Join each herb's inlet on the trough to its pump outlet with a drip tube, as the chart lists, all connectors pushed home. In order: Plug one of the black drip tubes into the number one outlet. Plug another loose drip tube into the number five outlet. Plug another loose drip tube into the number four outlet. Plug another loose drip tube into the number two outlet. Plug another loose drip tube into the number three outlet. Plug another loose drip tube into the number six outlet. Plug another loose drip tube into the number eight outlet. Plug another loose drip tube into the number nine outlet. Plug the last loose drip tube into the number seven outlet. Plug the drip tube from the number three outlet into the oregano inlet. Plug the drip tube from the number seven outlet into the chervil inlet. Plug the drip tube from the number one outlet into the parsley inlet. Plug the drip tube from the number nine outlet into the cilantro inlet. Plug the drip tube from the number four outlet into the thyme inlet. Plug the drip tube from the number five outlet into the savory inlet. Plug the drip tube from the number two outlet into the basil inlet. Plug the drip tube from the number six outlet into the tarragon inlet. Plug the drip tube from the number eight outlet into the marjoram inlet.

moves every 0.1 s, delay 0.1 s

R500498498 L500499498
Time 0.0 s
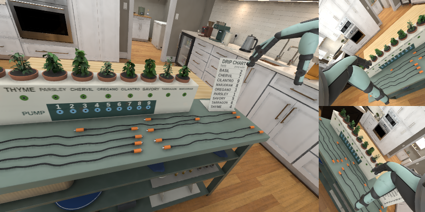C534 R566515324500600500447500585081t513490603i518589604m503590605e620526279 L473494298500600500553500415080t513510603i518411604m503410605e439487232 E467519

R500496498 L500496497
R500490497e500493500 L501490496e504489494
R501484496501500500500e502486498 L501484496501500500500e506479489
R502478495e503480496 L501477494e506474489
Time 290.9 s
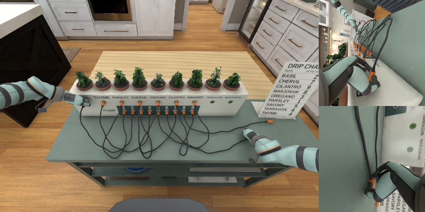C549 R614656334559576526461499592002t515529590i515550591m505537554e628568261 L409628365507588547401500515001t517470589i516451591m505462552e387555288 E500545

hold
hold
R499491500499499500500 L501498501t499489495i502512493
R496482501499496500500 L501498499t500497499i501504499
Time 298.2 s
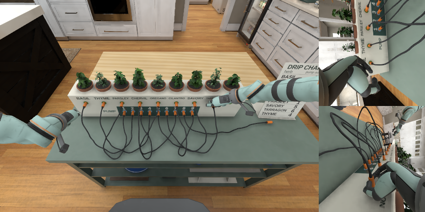C549 R566629364497587550400500494001t518530589i515550591m505538552e607542294 L407618333442576529455500411007t514475590i515446592m505464562e377531272 E500545

R503499503
hold
hold
R504499503500500500500
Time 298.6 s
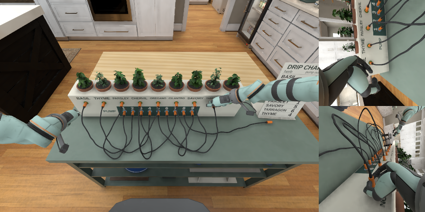C549 R566629364496587550400500492001t518530589i515550591m505538552e607542294 L407618333442576529455500411007t514475590i515446592m505464562e377531272 E500545

R505499503500499500500
R504499504501497500500
R504499505501496500500
R503499506500496500500
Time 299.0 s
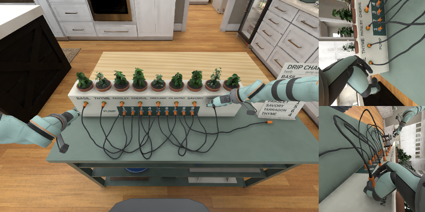C549 R567629364494587550401500488001t518531589i515550591m505538552e606543295 L407618333442576529455500411007t514475590i515446592m505464562e378531272 E500545

R503498506500497500500
R503498506500498500500
R502499505500499500500
R503498504
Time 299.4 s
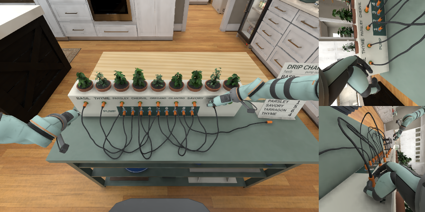C549 R567629365492587549401500483001t518531589i515550591m505538552e605544296 L407618333442576529455500411007t514475590i515446592m505464562e378531272 E500545

R503498504501500500500
hold
hold
R503498502t500511495i503486493
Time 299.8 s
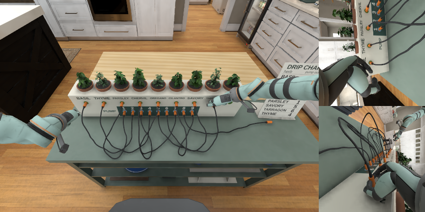C549 R567629366491586549401500483001t518531589i515550591m505538552e605544296 L407618333442576529455500411007t514475590i515446592m505464562e377531273 E500545

R503498500t500504498i501495498
Rt500499500i500499500
R502497499t500498500i500501500
R502491493t500498500
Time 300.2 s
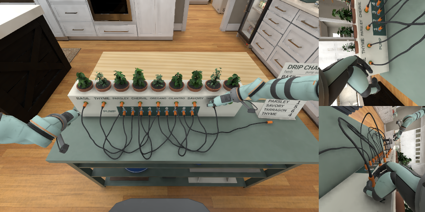C549 R567629365492586550401500483003t518530589i515552592m505538552e605543295 L407618333442576529455500411007t514475590i515446592m505464562e377531272 E500545

R502484484t500500499i500498499
R502478472t500498500i500500499
R500475463
R500477458t499497501i500503500m500499504
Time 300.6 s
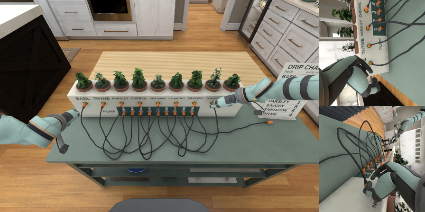C549 R567621354492586550401501484005t518528589i515553592m505538552e612534287 L407618333442576529455500411007t514475590i515446592m505464562e377531271 E500545

R500482459t498497501m500500505
R500492469t497498501i500501500m500500505
R500501482m500500505
R500503492t498499501m500499504
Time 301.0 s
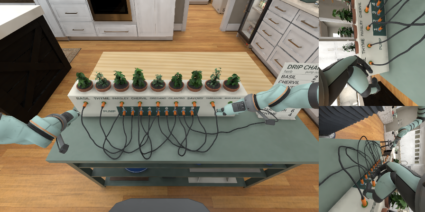C549 R567618341492586550401500483008t516525590i515554592m505538558e618529279 L407618333442576529455500411007t514475590i515446592m505464562e377531272 E500545

Rm500499504
hold
hold
B500499500
